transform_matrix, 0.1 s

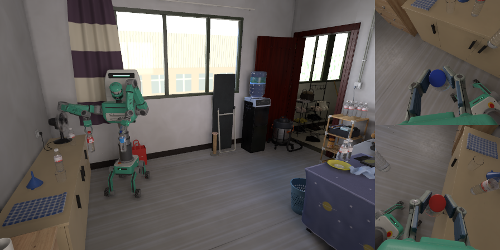R 494 -150 945, 55 36 -75, 54 -84 0, 27. L 466 173 945, 61 -23 -76, -35 -94 0, 27. Base. Camera 2352 1014 1621, -95 -8 -29, -9 100 -1
right matrix: 0.634 0.542 0.552 0.494 0.406 -0.840 0.359 -0.150 0.658 -0.004 -0.753 0.945; gripper: 0.027
left matrix: 0.707 -0.351 0.615 0.466 -0.267 -0.937 -0.228 0.173 0.656 -0.003 -0.755 0.945; gripper: 0.027
base: 0.000 0.000 0.000

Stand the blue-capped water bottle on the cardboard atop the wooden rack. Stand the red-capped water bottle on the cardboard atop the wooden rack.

right matrix: 0.633 0.542 0.553 0.493 0.406 -0.840 0.359 -0.149 0.659 -0.002 -0.752 0.947; gripper: 0.018
left matrix: 0.705 -0.351 0.616 0.464 -0.266 -0.936 -0.228 0.174 0.657 -0.003 -0.754 0.947; gripper: 0.018
base: 0.000 0.000 0.049
